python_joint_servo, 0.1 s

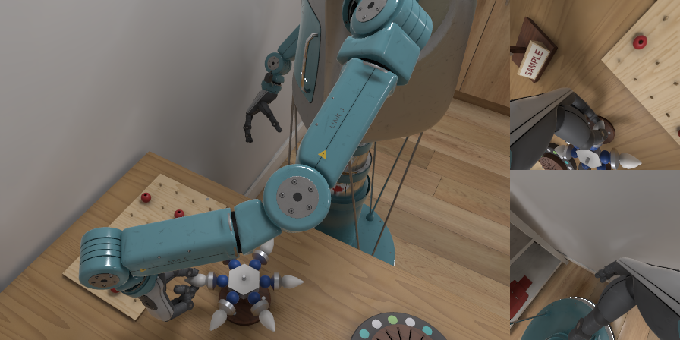R joints -19 27 -16 72 82 -28 4, 195 -227 562, -16 77 -61, 78 -28 -56, 96, tips 15 -12 123, 21 106 124, 4 106 125. L joints 50 46 -38 55 61 -112 55, 400 431 837, -64 -58 -50, -7 -61 79, 3, tips 17 -33 124, 16 -60 125, 6 -43 71. Torso joints 317. Base. Camera 332 858 1598, -7 -67 -74, -100 10 0
right.servo_j([-0.325, 0.463, -0.273, 1.256, 1.432, -0.492, 0.063])
right.gripper.move(0.096)
right.move_thumb(0.015, -0.012, 0.123)
right.move_index(0.021, 0.106, 0.124)
right.move_middle(0.004, 0.106, 0.125)
left.servo_j([0.877, 0.804, -0.664, 0.961, 1.065, -1.956, 0.963])
left.gripper.move(0.003)
left.move_thumb(0.017, -0.033, 0.124)
left.move_index(0.016, -0.060, 0.125)
left.move_middle(0.006, -0.043, 0.071)
torso.move(0.317)
base.move(0.000, 0.000, 0.000)

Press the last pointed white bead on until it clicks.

right.servo_j([-0.327, 0.462, -0.271, 1.255, 1.437, -0.491, 0.055])
left.servo_j([0.841, 0.845, -0.686, 1.030, 1.119, -1.951, 1.002])
left.gripper.move(0.000)
left.move_thumb(0.020, -0.071, 0.103)
left.move_index(0.024, -0.023, 0.102)
left.move_middle(0.006, -0.043, 0.069)
